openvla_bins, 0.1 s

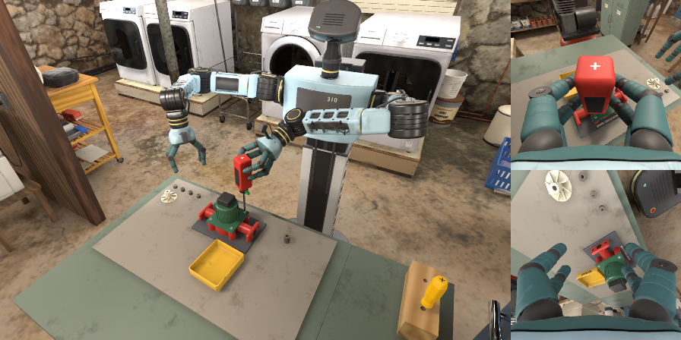R -229 -22 991, 11 90 43, 90 -27 33, 80, tips 19 -48 131, 19 48 131, -19 48 131, -19 -48 131. L -32 -3 872, -74 66 -12, -55 -49 67, 35, tips 19 25 130, 19 -26 131, -19 -26 131, -19 24 131. Base. Camera 766, -2 -80 -60

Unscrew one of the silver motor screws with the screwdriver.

128 128 128 128 128 128 183 128 128 128 128 128 128 128 128 128 128 128 128 128 128 128 128 128 128 45 128 128 128 128 128 128 128 128 128 128 128 128 128 128 128
